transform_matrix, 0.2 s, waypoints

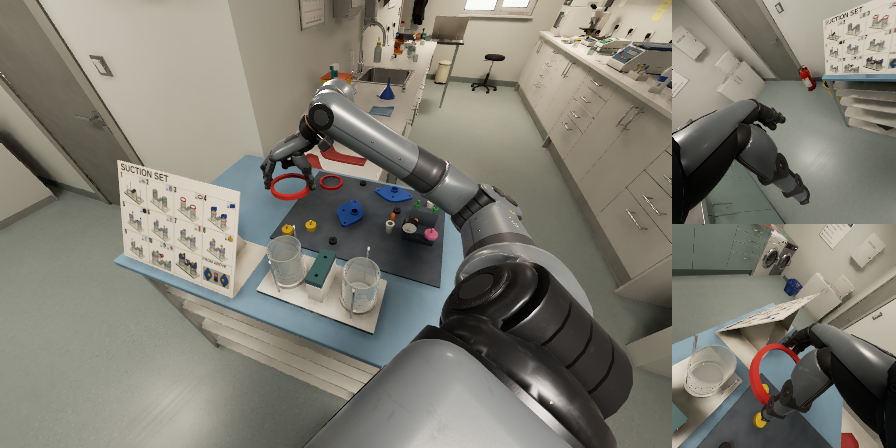R 576 -268 269, 3 1 -100, 70 71 3, 92, tips 16 -6 123, 29 102 124, 6 102 124, -13 42 56. L 370 481 398, 0 0 -100, -100 0 0, 96, tips 17 13 122, 29 -106 123, 6 -107 125, -18 -107 121. Base. Head -38 45. Camera 114 -50 624, 56 -44 -71, -62 -79 0
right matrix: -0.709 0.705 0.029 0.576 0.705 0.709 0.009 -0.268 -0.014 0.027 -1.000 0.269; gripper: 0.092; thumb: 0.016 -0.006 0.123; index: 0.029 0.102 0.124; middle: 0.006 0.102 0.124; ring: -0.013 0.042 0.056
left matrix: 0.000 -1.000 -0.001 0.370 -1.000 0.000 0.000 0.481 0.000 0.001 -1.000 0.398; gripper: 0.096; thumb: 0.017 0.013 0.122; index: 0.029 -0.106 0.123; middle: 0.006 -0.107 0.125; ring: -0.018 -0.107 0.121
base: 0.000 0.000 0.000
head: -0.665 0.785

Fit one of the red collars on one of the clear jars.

right matrix: -0.787 0.616 0.021 0.542 0.617 0.787 0.017 -0.229 -0.006 0.027 -1.000 0.267; gripper: 0.078; thumb: 0.017 0.021 0.126; index: 0.028 0.087 0.126; middle: 0.006 0.089 0.125; ring: -0.013 0.042 0.057
left matrix: 0.000 -1.000 0.000 0.370 -1.000 0.000 0.000 0.481 0.000 0.000 -1.000 0.398
head: -0.663 0.785
